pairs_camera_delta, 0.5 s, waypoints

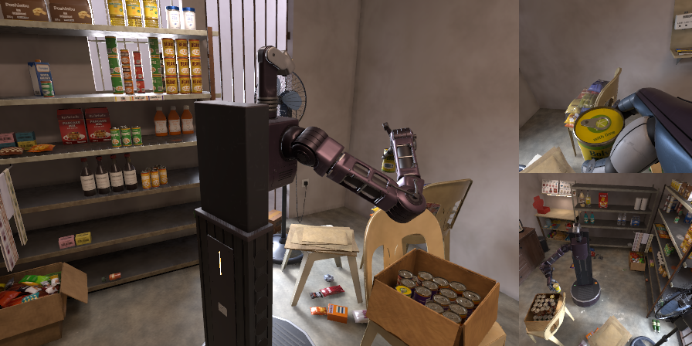R 517 -65 1201, -25 42 87, 94 -11 33, 46, tips 13 13 105, 19 72 108, 5 71 106, -8 36 47, -18 35 43. Base. Camera 1348, -1 -95 -30

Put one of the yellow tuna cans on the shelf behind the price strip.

position x=-79 y=-173 z=+49 rotation rx=+0.1 ry=-0.9 rz=-0.2 grip=-15 thumb thumb_x=+0 thumb_y=+27 thumb_z=-7 index index_x=+0 index_y=-2 index_z=+0 middle middle_x=+0 middle_y=-22 middle_z=-6 ring ring_x=+0 ring_y=+0 ring_z=+0 little little_x=+0 little_y=+0 little_z=+0 | base forward=+0 left=+0 turn_left=+0.0
